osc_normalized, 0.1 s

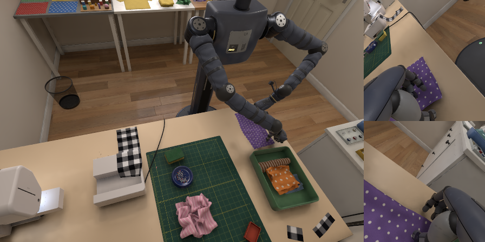R 523 178 769, 0 0 -100, 4 100 0, 25, tips 15 19 124, 15 75 125, 7 43 74, -10 40 66, -21 39 60. L 309 186 771, 1 0 -100, 3 100 0, 25, tips 15 -19 124, 15 -74 126, 6 -44 74, -10 -40 66, -21 -39 60. Base. Camera 874 -573 1677, -54 23 -81, 28 96 8

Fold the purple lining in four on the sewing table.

[0.000, 0.001, 0.027, 0.000, 0.000, 0.000, 0.48, 0.000, 0.000, 0.000, 0.000, 0.000, 0.000, 0.000, 0.000, 0.000, 0.000, 0.000, 0.000, 0.000, 0.000, 0.000, 0.000, 0.000, 0.027, 0.000, 0.000, 0.000, 0.48, 0.000, 0.000, 0.000, 0.000, 0.000, 0.000, 0.000, 0.000, 0.000, 0.000, 0.000, 0.000, 0.000, 0.000, 0.000, 0.000, 0.000, 0.000]
